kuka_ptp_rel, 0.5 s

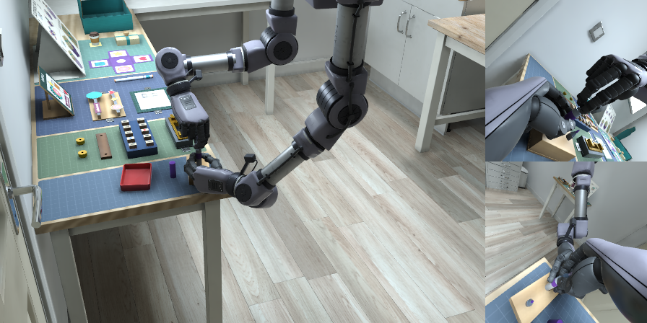R joints -5 0 92 -145 101 68, 297 -85 118, 1 0 -100, -41 91 0, 1, tips 19 40 123, 21 58 125, 5 54 124, -12 42 56, -27 38 52. L joints -11 -9 56 119 -56 -58, 297 -78 75, 14 -99 0, -99 -14 0, 10, tips 15 -33 125, 21 -58 125, 5 -58 124, -12 -43 55, -28 -40 51. Torso joints 707. Base. Camera 444 1184 854, -18 -83 -53, -98 21 1

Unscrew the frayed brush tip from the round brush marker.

R: PTP_REL {A1 3.79, A2 -2.70, A3 -3.12, A4 -8.25, A5 9.05, A6 -14.86}
R: GRIP(0.0)
R: SET_thumb({thumb_x -3.1, thumb_y -5.9, thumb_z 3.5})
R: SET_index({index_x 0.1, index_y 2.1, index_z 1.5})
R: SET_middle({middle_x 0.0, middle_y 3.5, middle_z 2.6})
R: SET_ring({ring_x -0.1, ring_y 1.0, ring_z -0.5})
R: SET_little({little_x -0.3, little_y 1.2, little_z -1.1})
L: PTP_REL {A1 0.05, A2 -0.02, A3 -0.06, A4 0.01, A5 0.00, A6 -0.03}
L: GRIP(0.0)
